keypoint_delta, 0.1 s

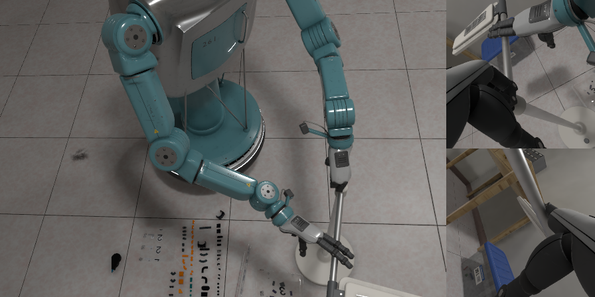R 132 1172 392, 29 80 -53, 69 -56 -46, 96, tips 15 -12 123, 24 149 89, 4 153 102. L 187 1105 584, -2 99 12, -13 -12 98, 38, tips 15 12 123, 20 -42 64, 1 -40 83. Camera 1665, -9 84 54, 99 11 0

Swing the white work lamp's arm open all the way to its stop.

R509518501482499501492512502t500500500i503495508m500501499 L506526506493494516495502508t500500500m501498506
